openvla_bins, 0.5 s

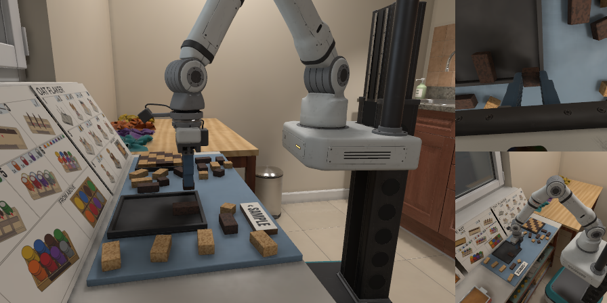R -89 62 668, -1 97 23, -21 -23 95, 24. Camera 278, 1 -97 -23

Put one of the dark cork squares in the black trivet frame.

129 144 132 128 130 128 1
